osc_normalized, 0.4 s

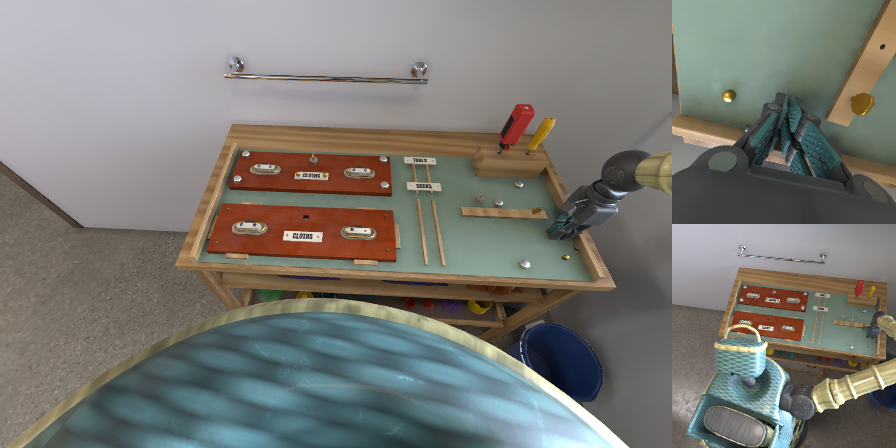R 681 -483 30, -1 -1 -100, 99 17 -1, 6. Base. Camera 120 15 700, 55 13 -82, 22 -97 0

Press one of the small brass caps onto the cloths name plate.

[-0.003, 0.020, 0.163, 0.000, 0.000, 0.000, 1.00, 0.000, 0.000, 0.000]
